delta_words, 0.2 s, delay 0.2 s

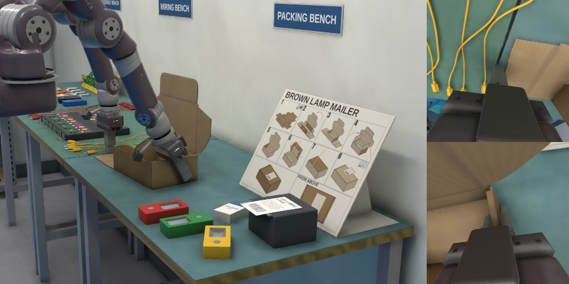R -80 522 1635, 40 88 28, 56 1 -83, 14. L -343 534 1946, 0 100 0, 58 0 -82, 0. Base. Camera 546, 0 25 97, 100 0 0

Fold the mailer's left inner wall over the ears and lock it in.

R down 10 tipright 1 close 2 L right 2 down 3 near 3 tipaway 0 open 1 B500500500
